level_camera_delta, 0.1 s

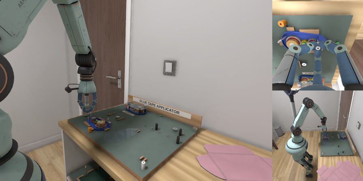R -235 269 690, 0 100 -1, -28 1 96, 6, tips 0 -9 146, 9 6 146, -11 7 146. Base. Camera 357, 1 23 97, 100 -4 0

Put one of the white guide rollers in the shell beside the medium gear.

R501510499500500500494t500510495i487492492m513492493 B500500500
